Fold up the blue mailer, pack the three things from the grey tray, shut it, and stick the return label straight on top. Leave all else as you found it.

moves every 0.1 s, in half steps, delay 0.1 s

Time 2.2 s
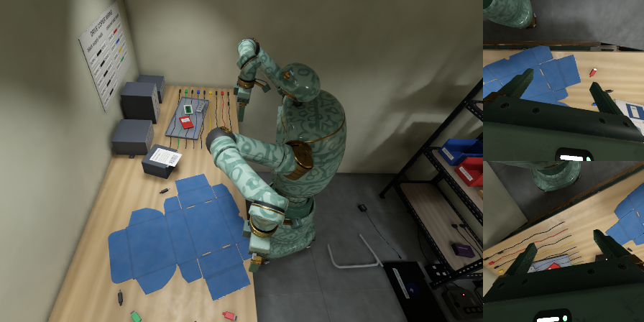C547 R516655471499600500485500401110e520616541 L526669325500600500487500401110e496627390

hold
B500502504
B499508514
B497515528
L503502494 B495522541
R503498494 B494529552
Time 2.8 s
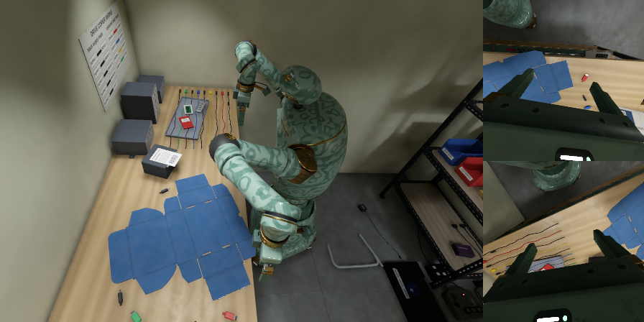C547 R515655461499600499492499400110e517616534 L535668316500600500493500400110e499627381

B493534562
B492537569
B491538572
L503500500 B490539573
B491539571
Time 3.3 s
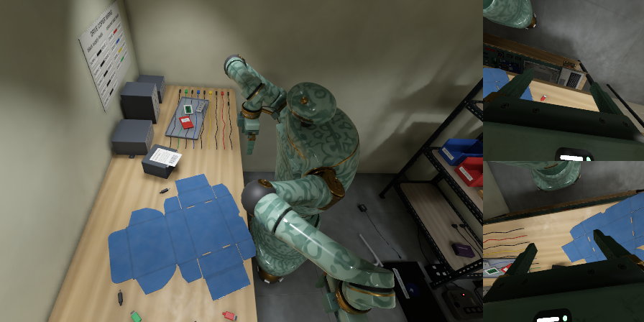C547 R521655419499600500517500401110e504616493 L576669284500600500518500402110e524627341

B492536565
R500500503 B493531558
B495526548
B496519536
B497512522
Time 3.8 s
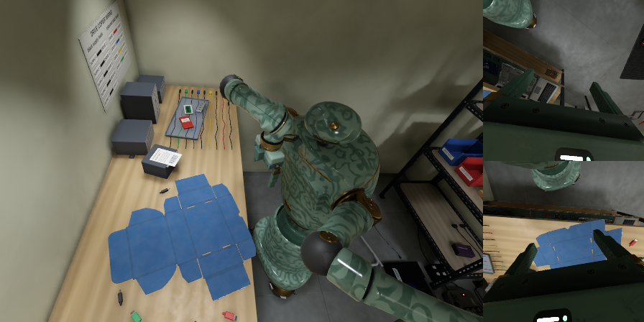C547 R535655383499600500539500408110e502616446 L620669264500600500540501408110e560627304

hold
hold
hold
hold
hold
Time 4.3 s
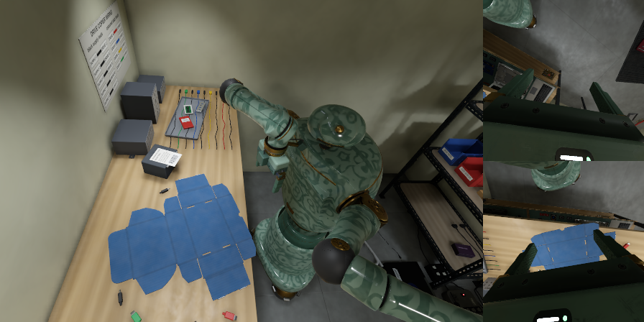C547 R536655382499600499540500408110e503616444 L622669263500600500541500409110e562627302

hold
hold
hold
hold
R498502509521534486490 L490458534502488459490
R495506517541568470480 L479414570502476418480
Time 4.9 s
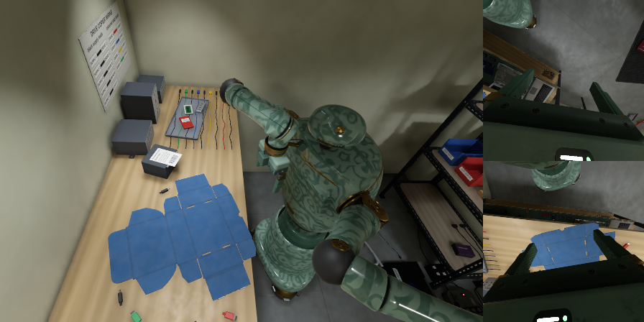C547 R536655382499600499540500408110e503616444 L623669263500600500541500409110e562627302

R487508515545578468500 L476398586497468405500
R485504511543574471490 L493398591491462408490
R486502506539570476500 L510396593489458411500
R478508504536568481490 L510392599486456411490
R465514503532566489500 L501390606485452413500
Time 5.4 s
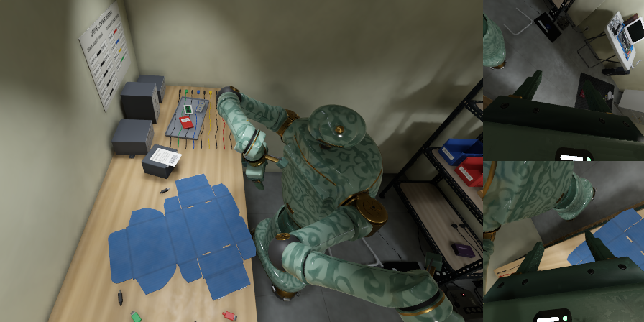C547 R533656385536590525479534408080e499623440 L620642285572569508551456426080e543655317

R456518503528564493490 L492390609486448414490
R454522506525560496500 L481392613486444417500
R448528507524560500500 L466392615486442417500e560572441
R442532507520560505500 L440398613488438418500
R440536510519560509500 L417408611486434420500
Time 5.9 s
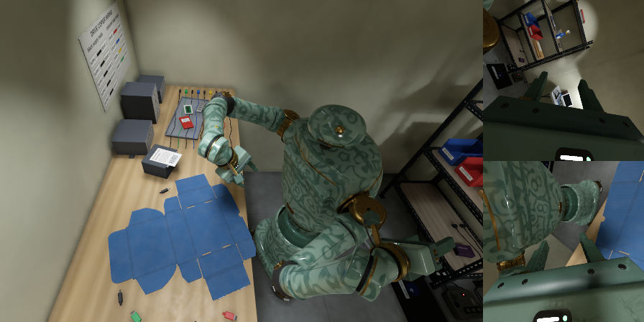C547 R521662386557580518437557448060e493632447 L616613315590505544526414456060e552679307

R437538510516560512500 L396424605484430420500
R435538511515558513500 L377442596482428424500
R434538513513560515500 L358464584478426429500e611482423
R434538516512560516500 L349486574476426432500
R434534516512558519500 L344512561470426438500
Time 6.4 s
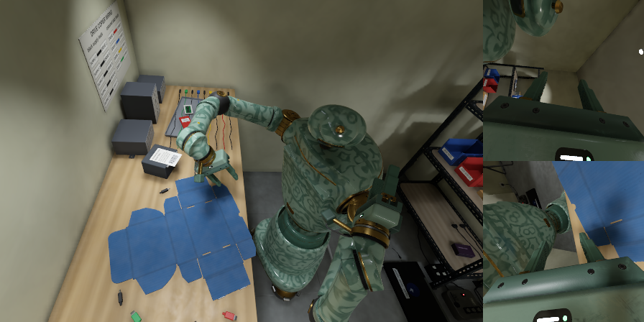C547 R503672389554584498416554501060e490639459 L587595342534470589482405475060e578683286

R437532516511558521500 L345536548465428444500
R440530516509556519500 L350558534458434451500e569408468
R440528516509556519500 L357576524451438456500e536408484
R444526514509554519500 L368592515444444463500e506414497
R450522514511552521500 L383606507438452468500e479418508
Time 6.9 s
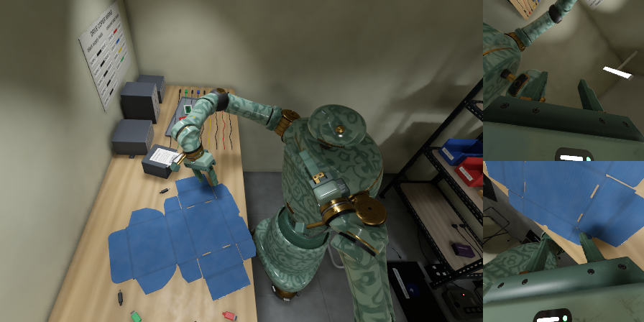C547 R483682394530594482425535556060e489643472 L542609356462510592447416488060e596657275

R454520515514550521500 L395618499431462472500
R458518513515546522500 L406626490425474475500
R462516512518544525500 L420632484421490480500
R469512510518540525500 L432638476421506480500
R483506506512524516500 L445640466423520478500
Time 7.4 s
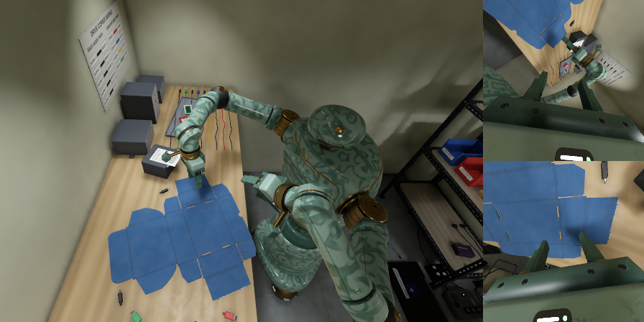C547 R472687397506599486450515585060e490641473 L518639355452565559431431521060e586644280

L454640458425532478500
R500498500 L464634448434544478500
L469624434444552476500
L469608415454554479500
L470586408465550485500
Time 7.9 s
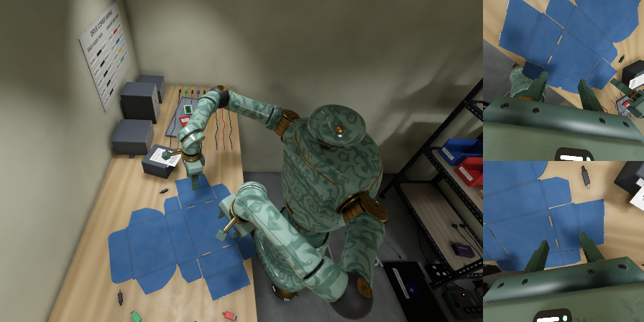C547 R470688398498600492459507591060e490640472 L505676342482597517440475576060e571638290

L483548438480530490500
L496514478493510496500
hold
L503498500499500501500
hold
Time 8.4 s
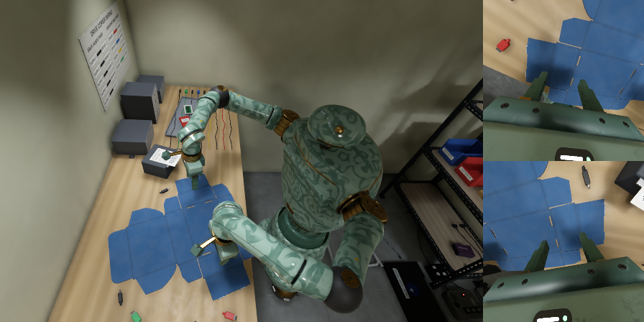C547 R470688397498600491459507591060e490640472 L501688329493600505459493591060e568639292

R496504499 L496504499
R468532490499502501500 L468532487497500503500
R438562479497502506500 L439564475497502506500
R421576474496502507500 L423580468497502506500
R422574475496502507500 L428578469496502507500
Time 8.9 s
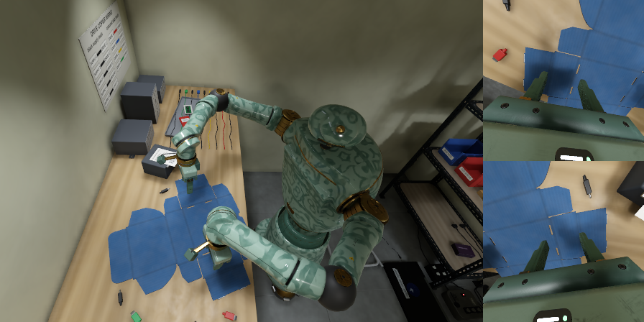C547 R463695395496599491460507591060e489644468 L494695326491599503460493591060e564643293

R445562483497502506500 L447566478498500509500
R467550489497502506500 L467554486
R484540494 L485542492499500504500
R496532499 L496534499
R501516501 L500518500
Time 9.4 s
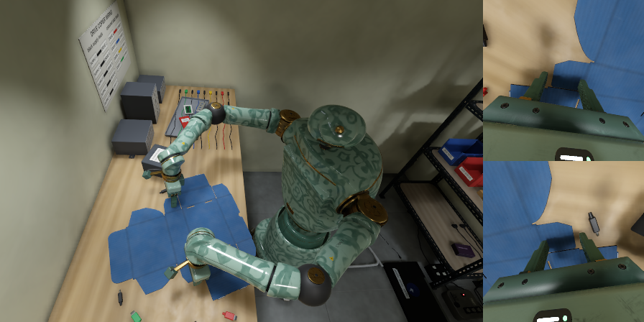C547 R449711391492599489461507592060e487654461 L481713321487599502460493591060e557653298

hold
hold
R507508493 L498506509
R509508484 L494508516
R511508483 L494508519
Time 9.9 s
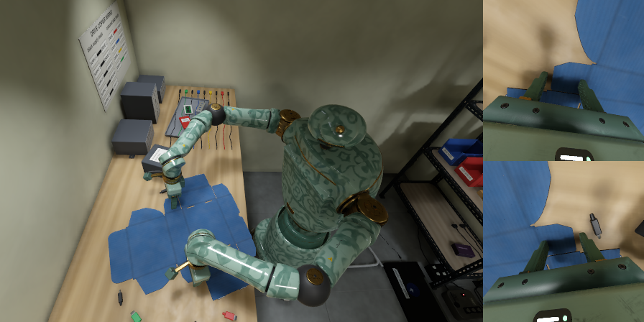C547 R449713391491599489461506592062e487654461 L481715321486599501460494592062e557654298

R509506484 L494506516
R505496488 L496498513
R504484493 L498486509
R504472493 L496472510
R508464488 L496462513
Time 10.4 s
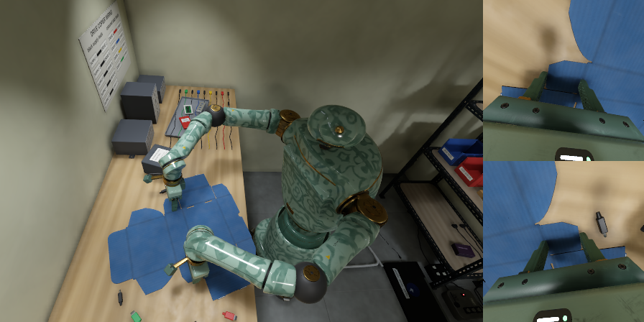C547 R450712388491599490461506592061e487654459 L480714323487599500460494591062e555654299

R511460483 L495460520
R512462475 L491464527
R516466468 L489466533
R518472462 L486472539
R521480459 L484480542
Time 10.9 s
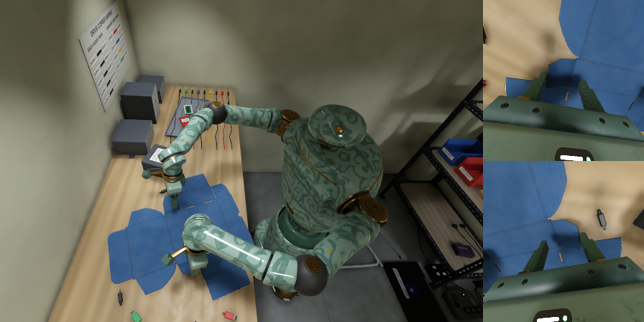C547 R452701384491599490461506592062e488647454 L478703328486599500460495592062e553647304

R521486457494498497500 L482488546507502501500
R519494458481498491500 L484494545520500508500
R518500460468500484489 L485500540535500513489
R517514464462500482500 L486514539540500515500
R514528467462500482490 L487530535539500514489
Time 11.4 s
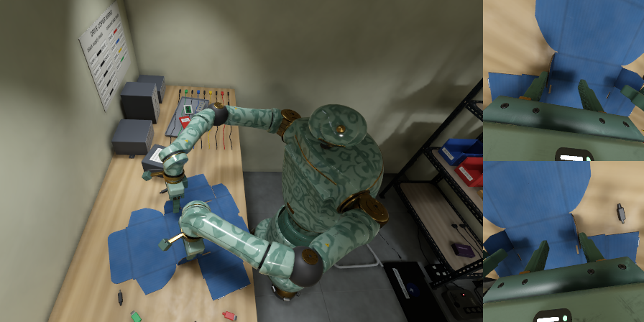C547 R457695374497597476461521590049e488650453 L474697338479597514462479590050e552650304

R512550475467500483500 L491552527536500511500
R508564483472502486491 L492564520532500510491
R508546485477502490500 L494546516523498510500
R509536490483500492500 L499536513516498506500
R505522494 L499522507510500504500
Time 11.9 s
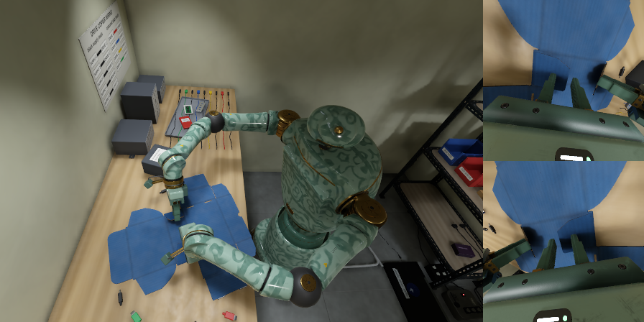C547 R459706368507588453465546582029e487663459 L471708343471588537465454581030e555663299

hold
hold
hold
R496472507513500506500 L501472493484500494500
R489442515530500514514 L504442484468500487513
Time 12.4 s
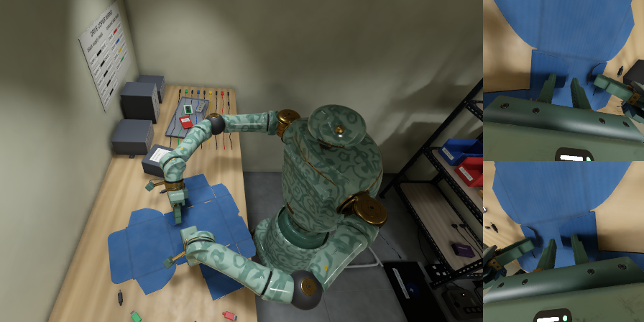C547 R459709368508586450466550580029e487666460 L471710344469586541466450579030e556666299

R484426529542498519500 L511426473457500482500
R488432543546498521509 L525434461454500479511
R514456564539500514500 L557456468464500480500
R549482580527500506503 L593480482478500483503
R576500591517500499500 L620500496491500486500
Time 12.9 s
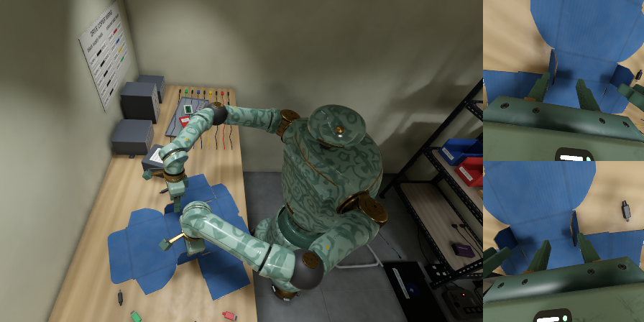C547 R460694379495599484461513591055e488645458 L480696336485599508461487591055e556644301

R591510596511498494503 L632512504497500489504
R598514600508498491500 L638516506499500489500
R596518596507500490500 L635520506501500487500
R589534581507500490500 L619536511502502489500
R578552560507500493500 L596552517502502491500
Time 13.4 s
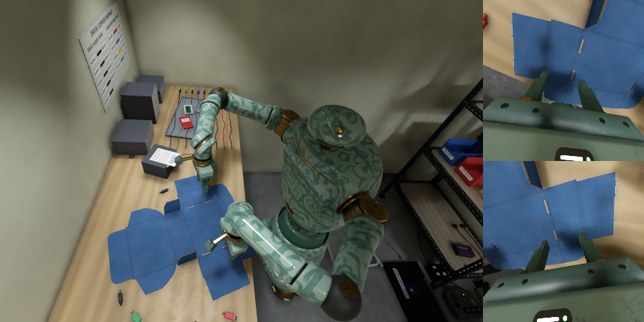C547 R482697402499600491460508591058e490645479 L512699337493600505460492591059e571645288

R553558534 L559558516
R530554514 L530556511
R514546505 L512546505500500497500
R506536503 L504534501
R501518501 L501520501
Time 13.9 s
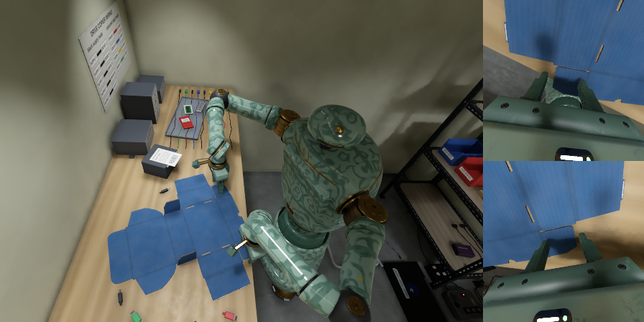C547 R494711410502600494461507592058e491653486 L526713340497600506460493591059e576653283

R501506499 L500506503
R504502493500500500503 L499508510
R508502485 L495508517
R506502484499498499500 L494506519
R505500488 L494504519
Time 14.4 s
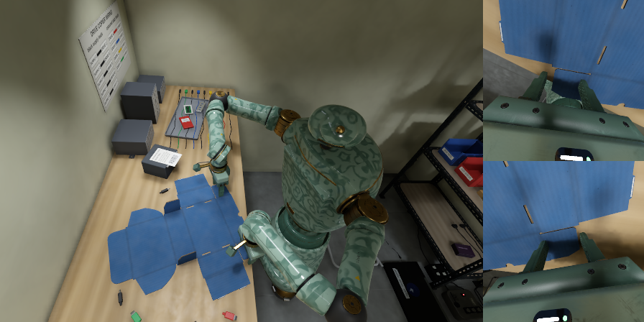C547 R495714409502600494461506592062e490654484 L526715341498600504460495592062e574653285

R504490493 L496496513
R503480497 L498484509
R503470494 L498470509e501482501
R505464488499500499497 L496464513
R508464483 L494464519
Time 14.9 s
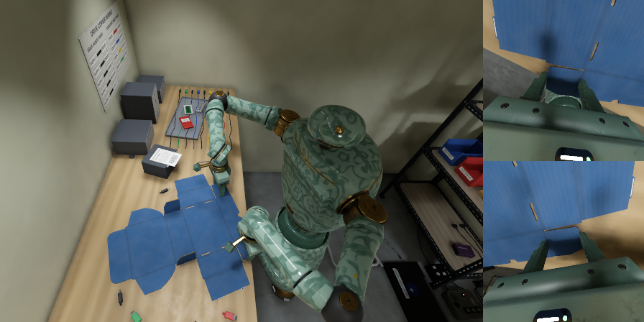C547 R496709407502600495460506592063e490651482 L525711343498600505460494591061e572650286

R510464477 L491464524
R513466471 L487466532
R515472465 L486472536
R517480461 L483478539
R518486460493498499500 L482486543507500504500
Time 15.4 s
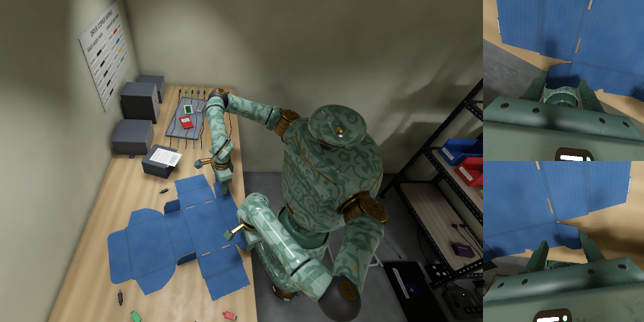C547 R498700402502600496461505592061e489647476 L523702348498600505460495591061e568645290

R517490461480500492500 L484492542520500510500
R515496462465500485490 L483498539533502514490
R514508467462500482500 L486512536540502515500
R513524468462500482482 L486526533540500515490
R511544473467500483500 L490550526536500514500
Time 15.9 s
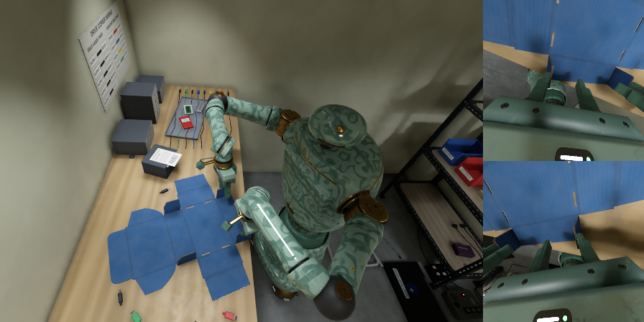C547 R503696392511596474462528588039e488655478 L518697359488596526462471588039e569653288

R509560481472500486493 L494566519529500510493
R508548485477500490500 L494548516523500510500
R508536491484500494500 L498536514516500509500
R505522494493500496500 L499522507
hold
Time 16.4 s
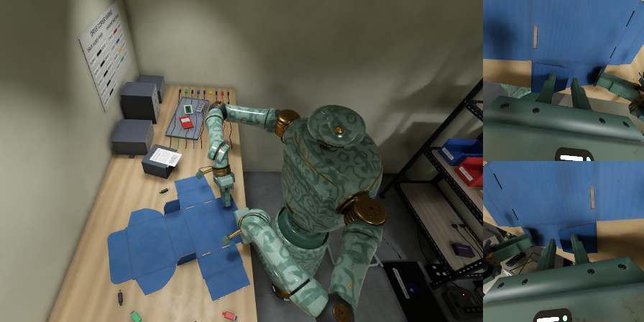C547 R504708387519587455465549580030e490667483 L516710364481587545465451580031e573667285

hold
hold
hold
R497474506512500505500 L503472494487500494500
R492446515526500513508 L508444485471500487510
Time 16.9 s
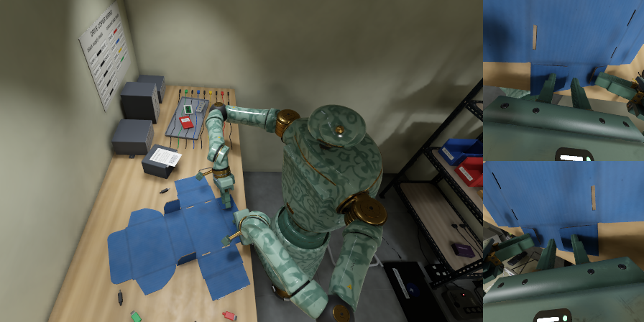C547 R504709387520587455465550580030e490668484 L516711364480587546466450580030e574668285

R488436525536500517500 L513434477461500483500
R483440536540500518514 L514438467457500482521
R466454550538498518500 L487454467461500483500
R446470562530498514505 L452476475467500486504
R424492571520500508500 L417498487475500488500
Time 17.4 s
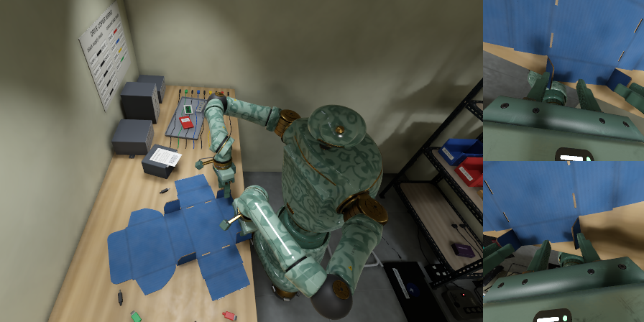C547 R500694395507598483460518590052e489649476 L517696357493599515461483590054e564647292

R412510576510500504503 L398514493483500492503
R411526573506500503500 L411532497490500496500
R420536567 L439550499493500499500
R428550556 L469568499
R437560545 L489574501
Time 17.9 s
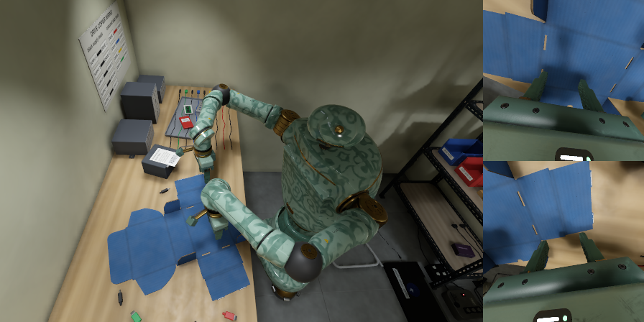C547 R476700416504600493460508591060e492649490 L494704355501600500460500592061e549647309

R460556529 L497558500
R481542515 L500536500
R495532506 L503520500
R500528503 L501514501
R500518500 L501516501
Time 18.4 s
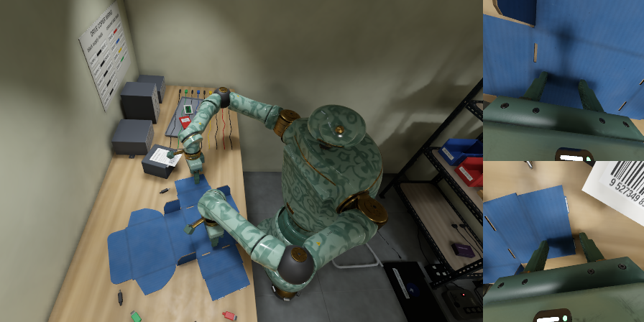C547 R468711422503600493460507591060e493654492 L493715354500600500460500592060e548652309

R500506497
R504504490
R508504480
R509504478
R508502483
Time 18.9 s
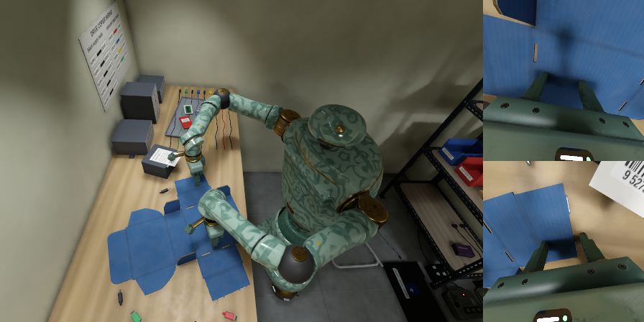C547 R469713420502600494461506592062e492655491 L493715354500600500460500592060e548652309

R504490490493498496500
R503478494487500494500
R504466490478500491500
R505460486471500487500
R508458480467500486500e513502528
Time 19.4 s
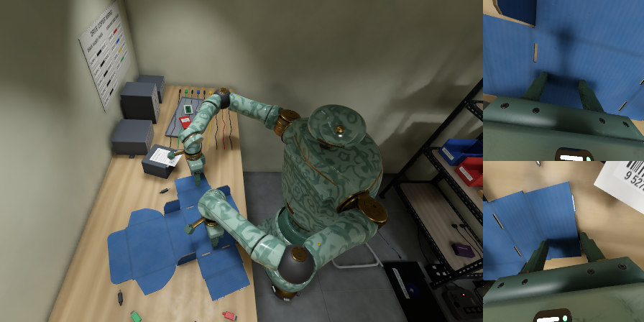C547 R470709419506599487461515591063e493655493 L493715354500600500460500592060e548652309

R510462474468500487500
R515468462475498488500
R519474455484498491507
R519474455500498500500
R514466464519500509500
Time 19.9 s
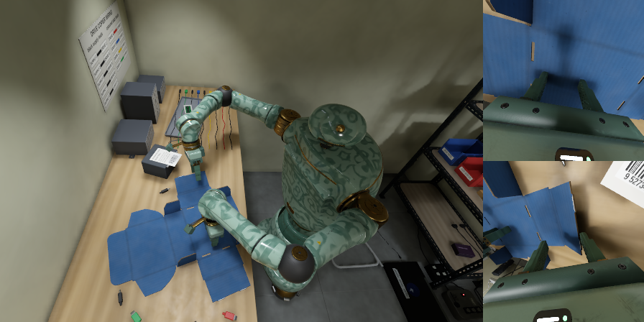C547 R472699414515593467463536585062e495655496 L493715355500600500460500592060e548652309

R516458458528500514500
R520450451530500514500
R524450444527500511500
R525454439519500509500
R519450452512500505500
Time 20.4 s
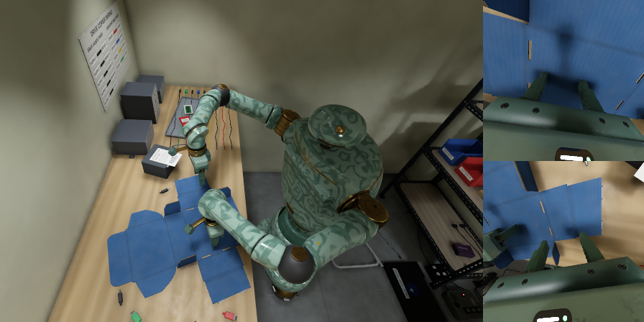C547 R477687401505599489461512591060e490642477 L493715355500600500460500592060e548652309

R510448468503506500500 L501510499
R503478467497542494500 L504482496
R498516458498580490500 L511452485
R496534453498598487500 L532448448503500503500
R498538458497602489505 L558466407506500503500
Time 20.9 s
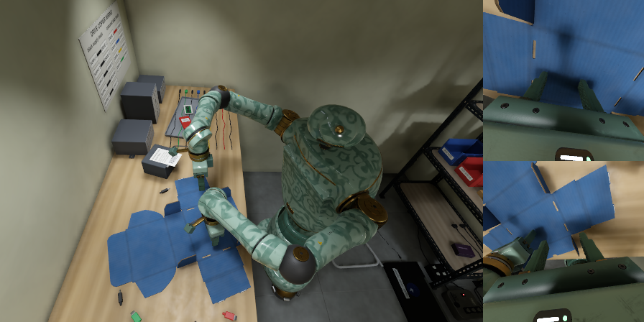C547 R479681390505600492491509599060e490637465 L494710353500600500460500592061e550649308

R502554462499602489500 L573480385506500503500
R506572470505602488505 L574488380506500503500
R506582476505602488500 L568502386506500500500
R506582481504594490500 L562516397504500498500
R504576490504560493500 L542532430
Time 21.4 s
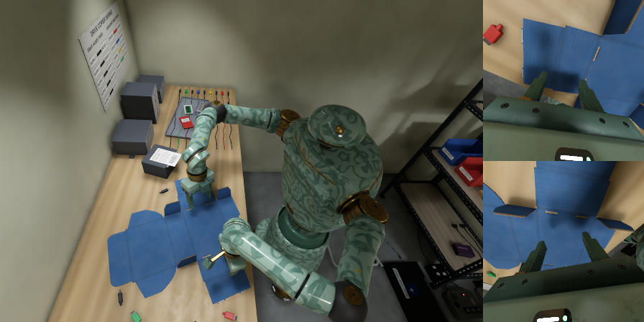C547 R480697380506599488578504563070e487652458 L511705324497600505460494591061e575647285

R504566496 L521542465
R503550500500504500500 L506542487
R501532501 L501534496
R500520500 L501518499
R501518501 L501506501
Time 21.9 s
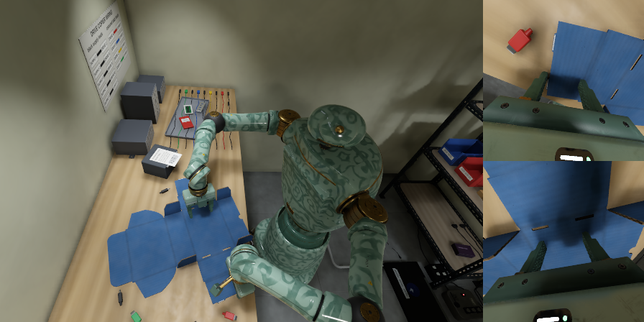C547 R480713379505599487592501540070e487662457 L517715314497600506460493591060e583652280

R501520501 L498508511
L494508519
L494506522503500500500
L492504520
L494494519510500504500
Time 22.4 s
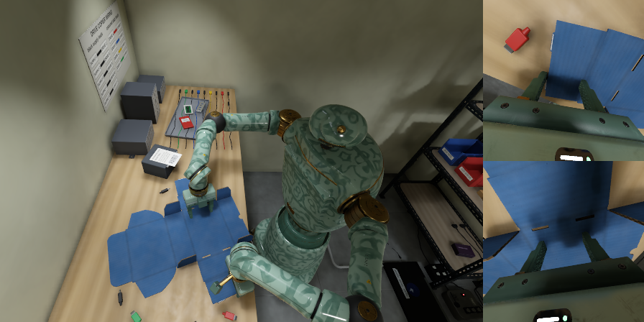C547 R480713379504599488592501540070e487662457 L517715315498600504460496592065e581652281

L494480519519500506500
L492466517526500510506
L488458519530500514500
L487458523533500517500
L484462529533502517500
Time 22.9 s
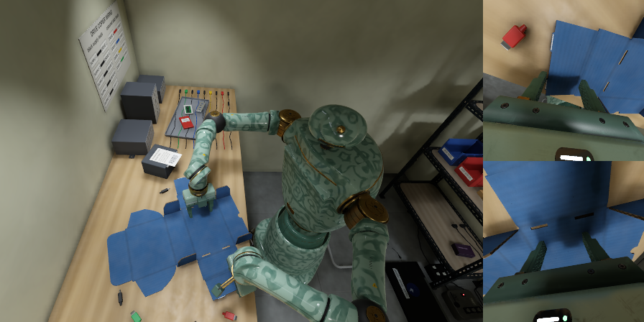C547 R480713379504599488592501540070e487662457 L516709317492598518460481590064e586653279

L481470539529502513500
L478478548519502509500
L477478549501502501500
L478474548485502492500e449462524
L478468548475500488500
